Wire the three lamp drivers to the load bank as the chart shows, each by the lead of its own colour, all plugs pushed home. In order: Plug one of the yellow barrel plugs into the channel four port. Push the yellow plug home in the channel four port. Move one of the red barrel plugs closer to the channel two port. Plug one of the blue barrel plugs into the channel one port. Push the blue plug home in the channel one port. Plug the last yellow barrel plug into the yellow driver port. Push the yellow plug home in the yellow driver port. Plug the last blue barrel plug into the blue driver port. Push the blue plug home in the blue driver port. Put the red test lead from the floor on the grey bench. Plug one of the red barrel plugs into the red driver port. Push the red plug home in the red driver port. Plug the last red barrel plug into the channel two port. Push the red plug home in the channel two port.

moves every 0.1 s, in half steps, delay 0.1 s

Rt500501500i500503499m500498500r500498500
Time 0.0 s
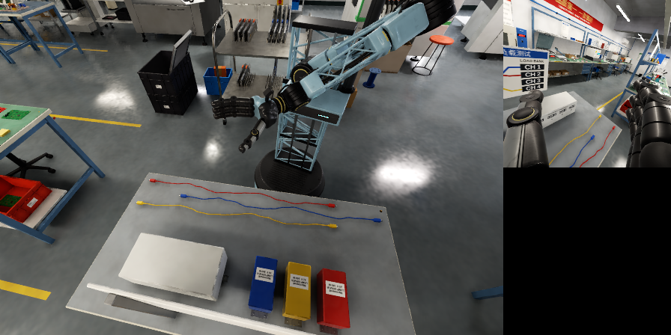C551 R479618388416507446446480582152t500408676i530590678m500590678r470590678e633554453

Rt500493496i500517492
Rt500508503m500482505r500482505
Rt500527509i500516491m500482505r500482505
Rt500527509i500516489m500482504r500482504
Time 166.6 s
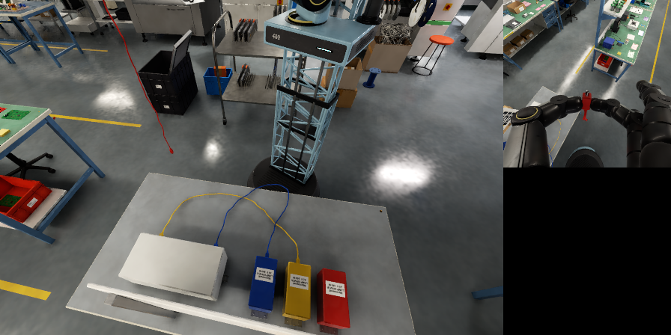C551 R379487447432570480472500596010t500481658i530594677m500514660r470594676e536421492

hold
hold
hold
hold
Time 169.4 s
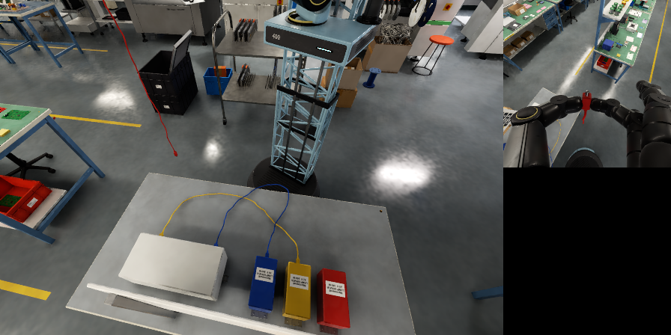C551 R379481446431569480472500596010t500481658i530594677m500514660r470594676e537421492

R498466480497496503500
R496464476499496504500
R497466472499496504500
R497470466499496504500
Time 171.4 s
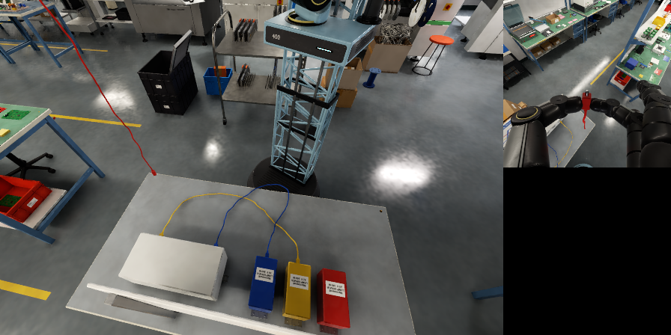C551 R372469395434564462451500587009t500481658i530594677m500514660r470594676e517425480

R494498454500494500500
R493500458500494500500
R493500461
R494500467499496502500
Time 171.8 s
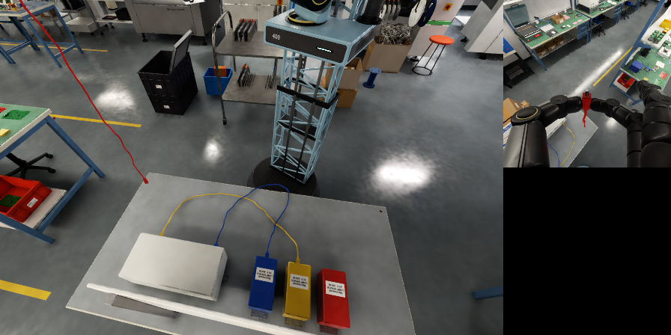C551 R370470385435564460447500585009t500481658i530594677m500514660r470594676e513427477

R496498471
R497498475500496500500
R496500479
R497500482
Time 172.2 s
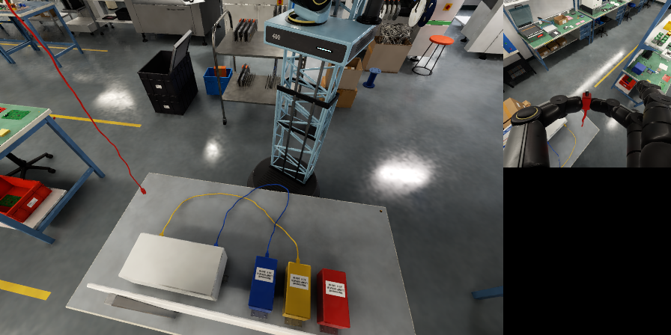C551 R369469380436564458446500584009t500481658i530594677m500514660r470594676e510428474

R497500487
R499500492
hold
R500498497
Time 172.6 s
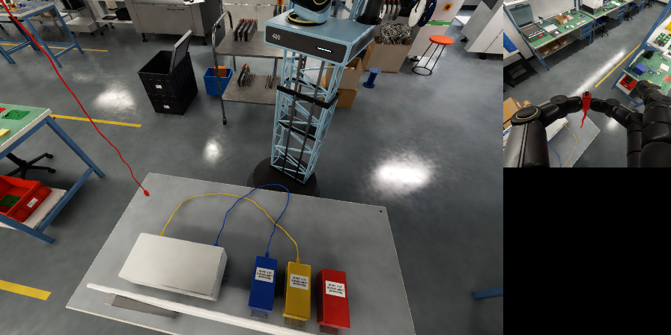C551 R369469379436564458446500584009t500481658i530594677m500514660r470594676e509429473

hold
R500498500500498500500
hold
hold
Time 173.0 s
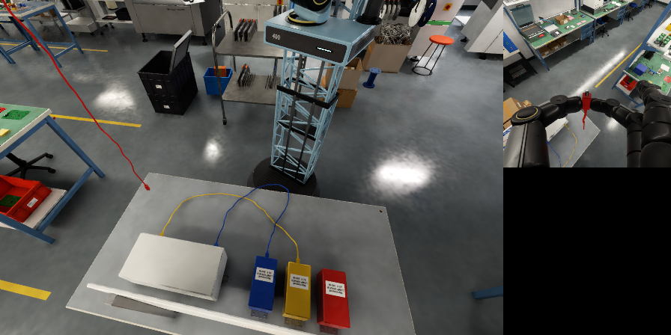C551 R369469378436564458445500583009t500481658i530594677m500514660r470594676e509429473

hold
hold
hold
hold
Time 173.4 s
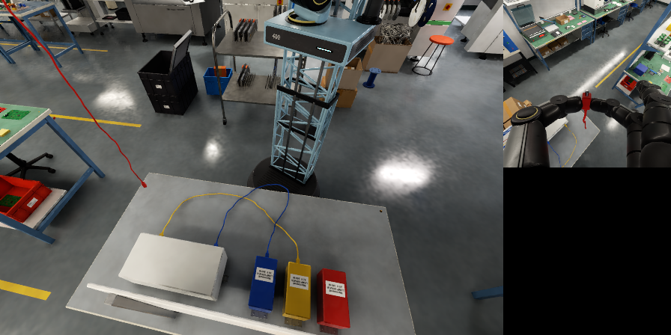C551 R369469378436564458445500583009t500481658i530594677m500514660r470594676e509429473

hold
hold
hold
hold
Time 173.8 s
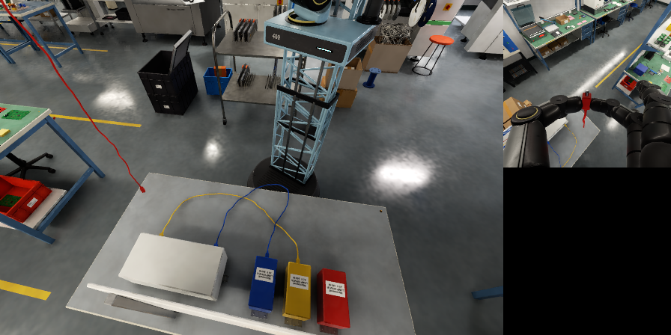C551 R369469378436564458445500583009t500481658i530594677m500514660r470594676e509429473

hold
hold
hold
hold
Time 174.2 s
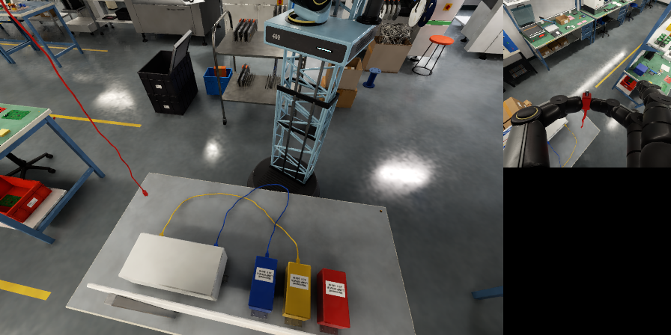C551 R369469378436564458445500583009t500481658i530594677m500514660r470594676e509429473

hold
hold
hold
hold
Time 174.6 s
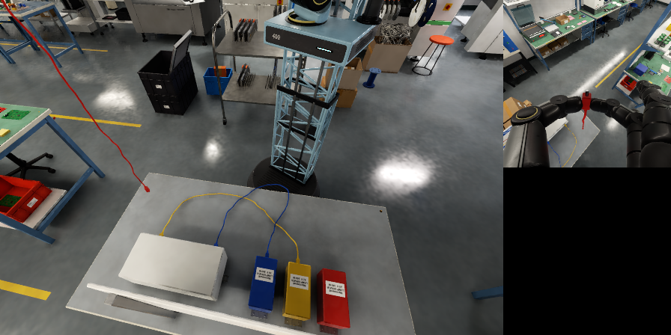C551 R369469378436564458445500583009t500481658i530594677m500514660r470594676e509429473

hold
hold
hold
hold
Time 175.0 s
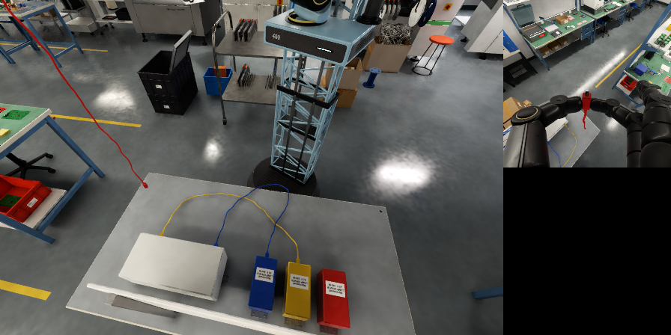C551 R369469378436564458445500583009t500481658i530594677m500514660r470594676e509429473

hold
hold
hold
hold
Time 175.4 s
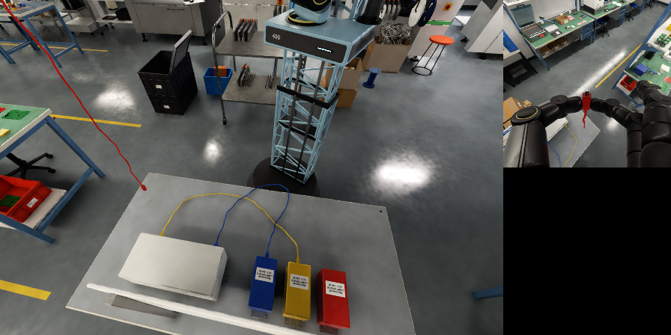C551 R369469378436564458445500583009t500481658i530594677m500514660r470594676e509429473

hold
hold
hold
hold
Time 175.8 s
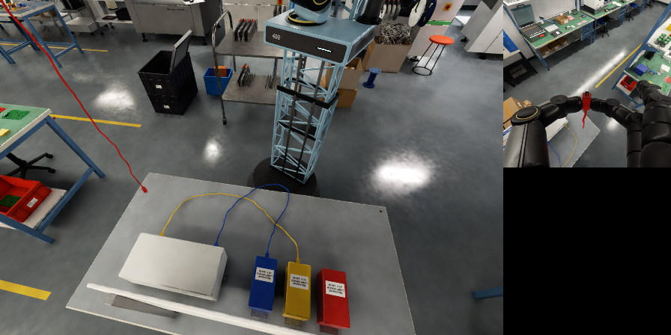C551 R369469378436564458445500583009t500481658i530594677m500514660r470594676e509429473

hold
hold
hold
hold
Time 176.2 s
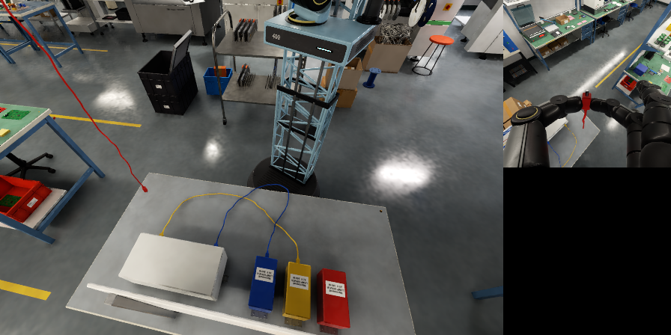C551 R369469378436564458445500583009t500481658i530594677m500514660r470594676e509429473

hold
R503510500
R504520498503498500500
R508532496506496499500
R512540494506494499500
